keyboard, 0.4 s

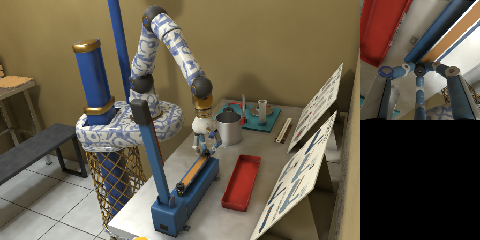R 38 630 980, 1 100 0, -95 1 30, 26, tips 0 -21 146, 18 10 146, -18 11 146. Base. Camera 1533, -4 45 89, 100 10 0

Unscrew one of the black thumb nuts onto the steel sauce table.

> x19 thumb 0 8 -4 index -11 -7 -5 middle 12 -7 -6
